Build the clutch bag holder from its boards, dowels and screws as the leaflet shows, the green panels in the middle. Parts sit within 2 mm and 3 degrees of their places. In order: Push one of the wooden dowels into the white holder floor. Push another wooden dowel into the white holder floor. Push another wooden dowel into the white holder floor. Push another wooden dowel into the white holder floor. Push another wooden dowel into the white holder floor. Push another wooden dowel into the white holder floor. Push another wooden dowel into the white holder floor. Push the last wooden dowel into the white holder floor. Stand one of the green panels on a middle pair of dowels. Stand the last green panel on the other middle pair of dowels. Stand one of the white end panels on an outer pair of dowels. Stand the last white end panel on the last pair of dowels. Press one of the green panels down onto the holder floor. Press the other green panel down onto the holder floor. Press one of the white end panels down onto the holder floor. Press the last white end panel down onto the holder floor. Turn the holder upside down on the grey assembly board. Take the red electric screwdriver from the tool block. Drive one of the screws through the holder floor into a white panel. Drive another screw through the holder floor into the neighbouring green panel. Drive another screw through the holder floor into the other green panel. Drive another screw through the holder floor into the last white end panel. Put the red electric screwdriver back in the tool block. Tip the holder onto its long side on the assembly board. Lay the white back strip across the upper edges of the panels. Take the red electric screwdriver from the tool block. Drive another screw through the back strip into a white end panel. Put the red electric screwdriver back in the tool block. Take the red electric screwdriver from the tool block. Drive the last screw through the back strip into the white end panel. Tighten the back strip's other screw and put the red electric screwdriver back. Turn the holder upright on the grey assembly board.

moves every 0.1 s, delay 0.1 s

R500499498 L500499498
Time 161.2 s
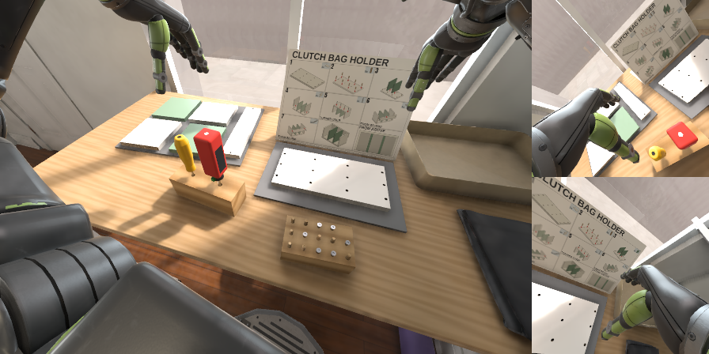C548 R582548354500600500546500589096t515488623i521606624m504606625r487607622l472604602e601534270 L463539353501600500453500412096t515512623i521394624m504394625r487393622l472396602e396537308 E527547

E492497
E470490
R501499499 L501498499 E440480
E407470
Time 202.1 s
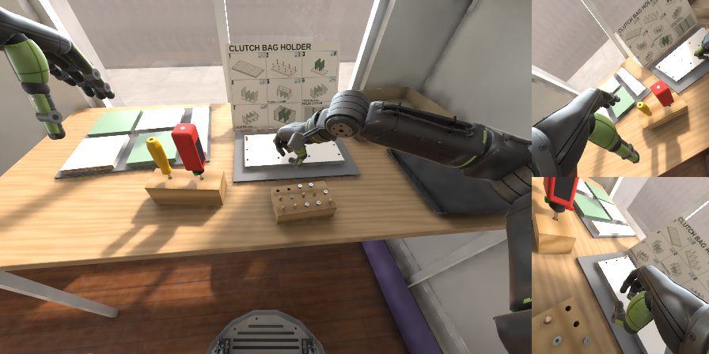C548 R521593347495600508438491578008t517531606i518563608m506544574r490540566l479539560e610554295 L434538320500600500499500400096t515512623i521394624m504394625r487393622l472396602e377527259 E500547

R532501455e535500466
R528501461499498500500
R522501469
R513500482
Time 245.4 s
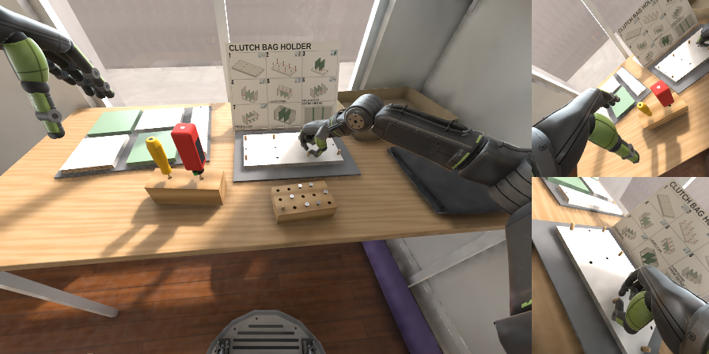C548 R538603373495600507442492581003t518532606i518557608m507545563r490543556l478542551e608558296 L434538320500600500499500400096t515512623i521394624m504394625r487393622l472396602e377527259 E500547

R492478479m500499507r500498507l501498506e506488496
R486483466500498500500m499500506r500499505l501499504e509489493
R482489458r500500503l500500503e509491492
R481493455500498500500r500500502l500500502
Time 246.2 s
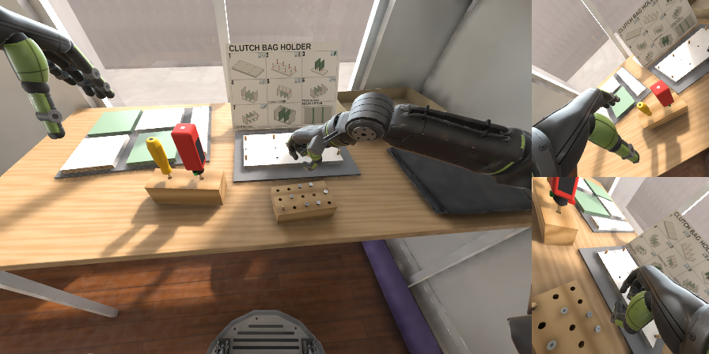C548 R524593343496600506439492579008t518530607i518563608m506544574r490540565l478540558e613552292 L434538320500600500499500400096t515512623i521394624m504394625r487393622l472396602e377527259 E500547

R480501453
R481501455499498500500l500499501e492496507
R484501463499498500500
R489501473500498500500
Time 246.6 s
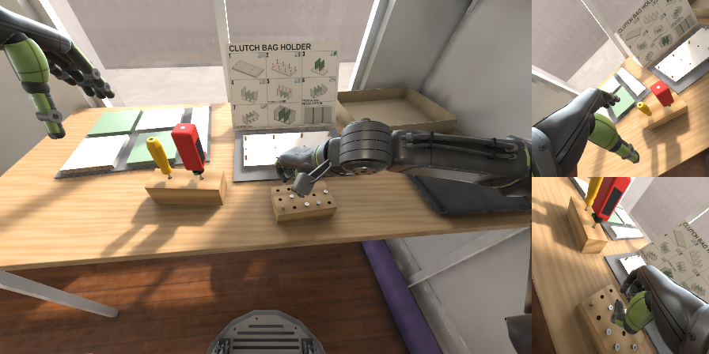C548 R515593323495600506437492577008t518530607i518563608m506544574r490540566l479539560e610551295 L434538320500600500499500400096t515512623i521394624m504394625r487393622l472396602e377527259 E500547

R494500485
hold
hold
hold
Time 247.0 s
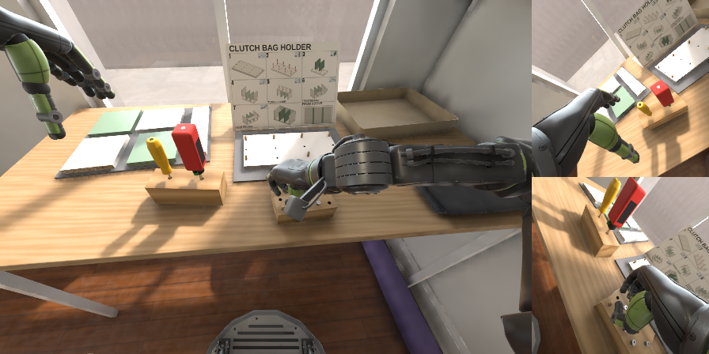C548 R513594318495600507436492576008t518530607i518563608m506544574r490540566l479539560e609551296 L434538320500600500499500400096t515512623i521394624m504394625r487393622l472396602e378527259 E500547

hold
R501510501
R501520502
R501523501
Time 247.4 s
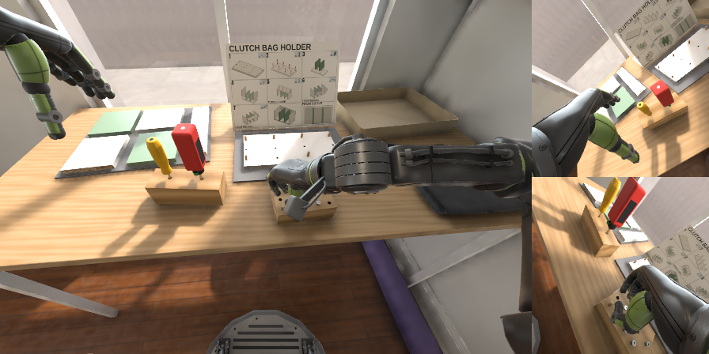C548 R513597318495600506436492576008t518530607i518563608m506544574r490540566l479539560e609554296 L434538320500600500499500400096t515512623i521394624m504394625r487393622l472396602e378527259 E500547

R501520500
R501512499
hold
R500499499
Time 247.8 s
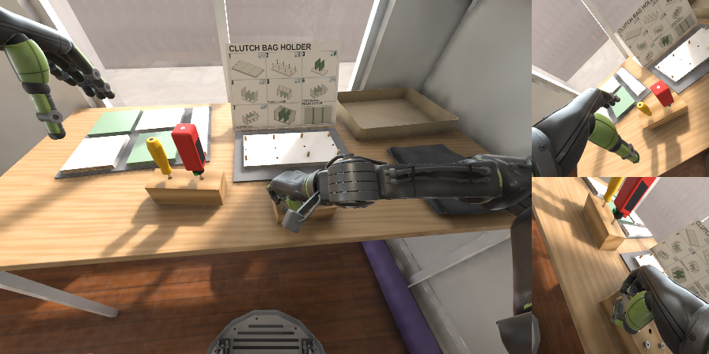C548 R513604319495600506436492576008t518530607i518563608m506544574r490540566l479539560e609558295 L434538320500600500499500400096t515512623i521394624m504394625r487393622l472396602e377527259 E500547

hold
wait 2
Rt500505500i501495500
hold
Ri501495500
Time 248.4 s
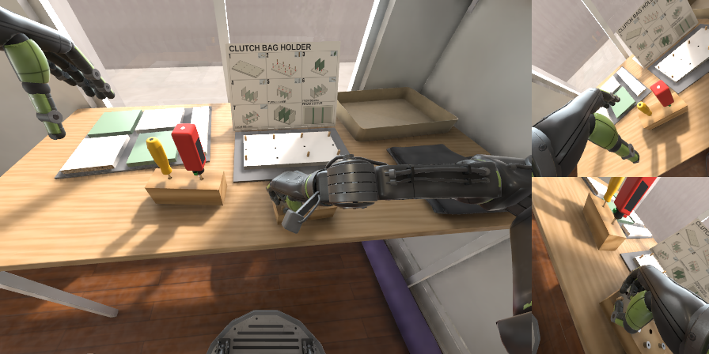C548 R513604319495600506436492576005t518533607i518561608m506544574r490540566l479539560e609558296 L434538320500600500499500400096t515512623i521394624m504394625r487393622l472396602e377527259 E500547

Rt500502500i500495500
Rt500497500i500495500
Ri500495500
Rt500499499i500498499
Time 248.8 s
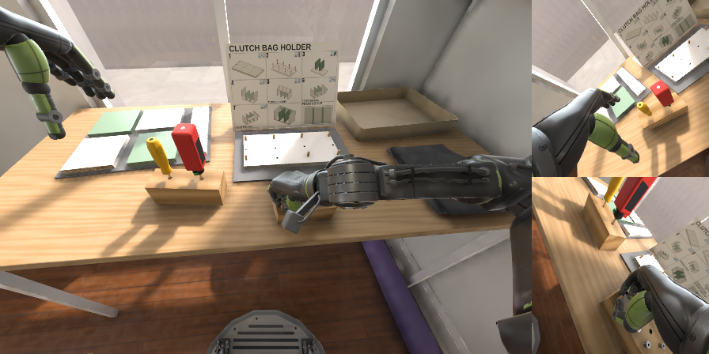C548 R513604319495600506436492576002t517533607i519555609m506544574r490540566l479539560e609558296 L434538320500600500499500400096t515512623i521394624m504394625r487393622l472396602e377527259 E500547

Rt501505498i501496497m500500498r500500498l500501498
Rt501509497i502494496m500500497r500500497l501500497
Ri501494497m500500497r500500497l501501497
R501493499m500500497r500500497l501501497
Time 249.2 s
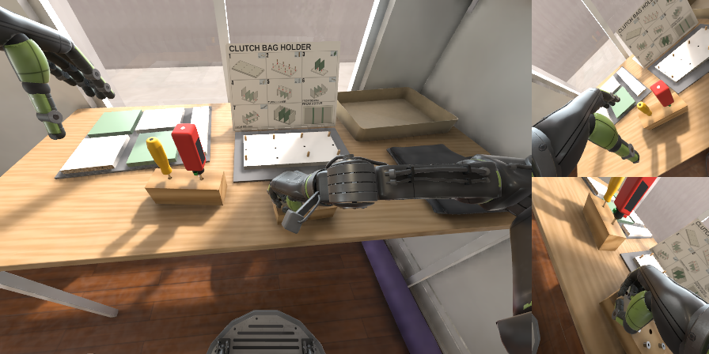C548 R513604319495600506436492576000t518535606i520553608m506544572r490540563l479539557e609558296 L434538320500600500499500400096t515512623i521394624m504394625r487393622l472396602e377527259 E500547

R501482500i500494497m500500497r500500497
R500474502m500500497r500500497l500500498e500482500 Le500500500
R500473507m500500497r500500497l500500498e498480501
R500478518500501500500
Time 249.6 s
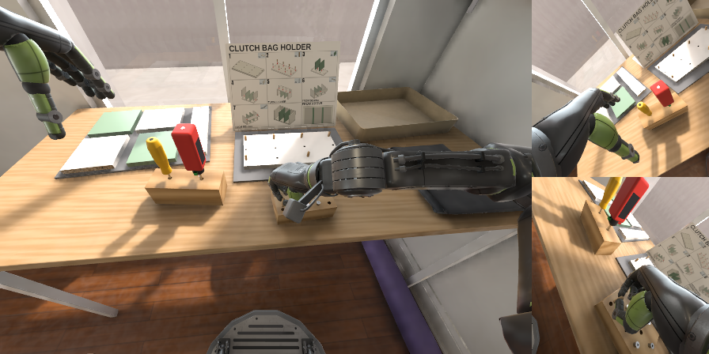C548 R513595320495600506436492576000t518535606i519553608m506544568r490540560l479540554e609552296 L434538320500600500499500400096t515512623i521394624m504394625r487393622l472396602e378527259 E500547

R501488534499502500500m500500497r500501497l500501498
R501496546500502500500
R500503550500502500500t500507496i501493496m500500497l500501498
R500507551500502501500t501508496m500501498r500501499
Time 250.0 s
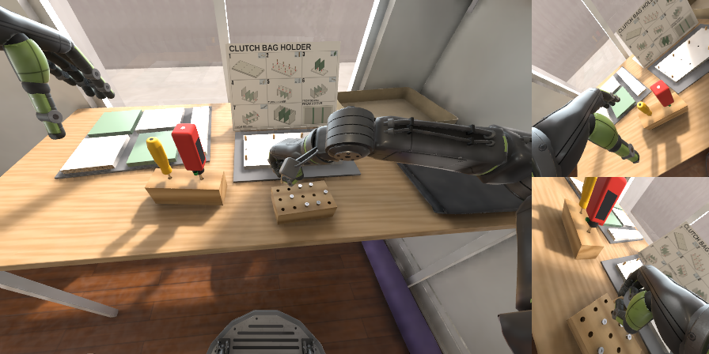C548 R513592338496600505438493578000t518535606i519553608m506544565r490541557l478541552e605551298 L434538320500600500499500400096t515512623i521394624m504394625r487393622l472396602e377527259 E500547

R500509551501502501500m500501498l500501499e485503510
R500510550501502500500r499501499e484504511
R500510550501503500500r499501499e480507513
R500510544e481507511
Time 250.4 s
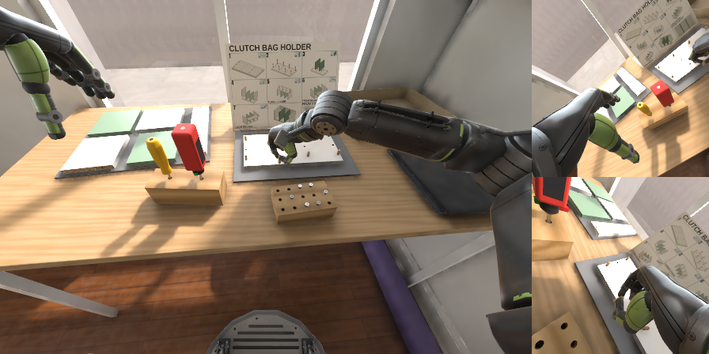C548 R512596358495600505440493580000t518535606i519553608m506545563r490542556l478542551e600553302 L434539320500600500499500400096t515512623i521394624m504394625r487393622l472396602e378527259 E500547

R501510535501502500500
R501505522
R501502509501501500500
Rt500506496i501494496
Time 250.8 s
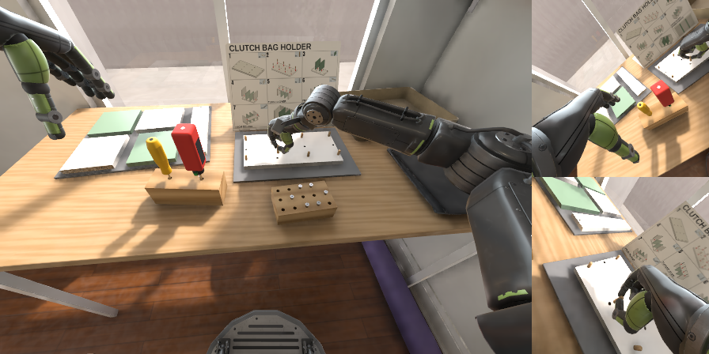C548 R512599371495600506442493581000t518535606i519553608m506545563r490543556l478542551e593555306 L434539320500600500499500400096t515512623i521394624m504394625r487393622l472396602e378527259 E500547

R501499499t500504498i501496498
Rt500503498i501497498m500500501
R500502498r500500501l501499501
R499509497m500500502
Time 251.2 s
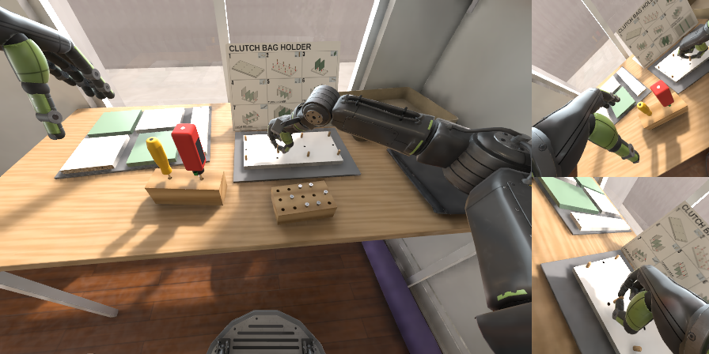C548 R512600372495600506442492581000t517535606i519553608m506545563r490543556l478542551e593555306 L434538320500600500499500400096t515512623i521394624m504394625r487393622l472396602e378527259 E500547

R500512496r500500501
R500509498
R501506500i500496498
R501505500
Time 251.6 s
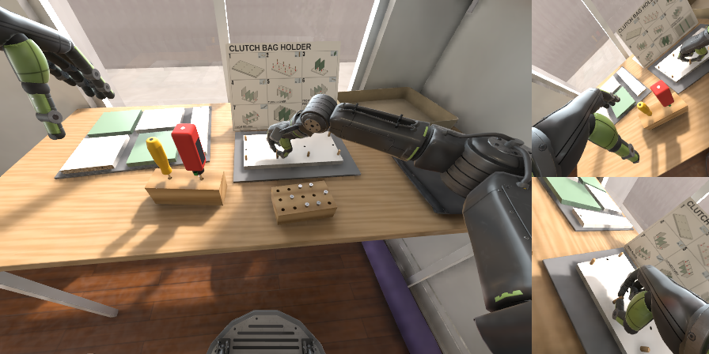C548 R512604371495600506442492581000t517535606i519553608m506545565r490542557l479541552e593558306 L434538320500600500499500400096t515512623i521394624m504394625r487393622l472396602e378527259 E500547

R501503500t501504498m500500499
hold
Rr500501499
Rm500500499l500501499
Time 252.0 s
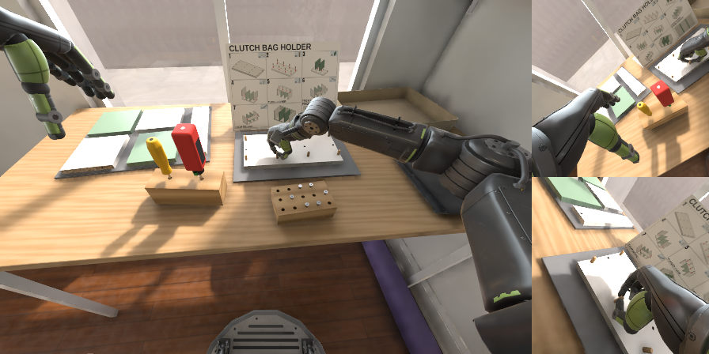C548 R512606371495600506442492581000t518535606i519553608m506545564r490542557l479541552e593559306 L434538320500600500499500400096t515512623i521394624m504394625r487393622l472396602e378527259 E500547

Rt500505498i501495498
R500500499t501509496i502491495m500500501l500500501
R501503499t502515492i503486491r500499501
R501507499t502520488i503483487l500499500
